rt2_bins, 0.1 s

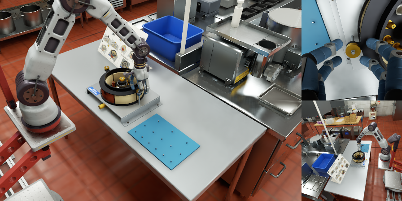R 742 -152 151, 0 1 -100, 16 99 1, 41, tips 19 -23 146, 18 34 148, -18 23 146, -18 -28 147. Base. Camera 31 -988 1012, 52 55 -65, 74 -67 3

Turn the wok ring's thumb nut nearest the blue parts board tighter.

0 128 128 128 128 128 128 153 128 128 128 128 127 128 128 128 128 128 128 128 128 128 128
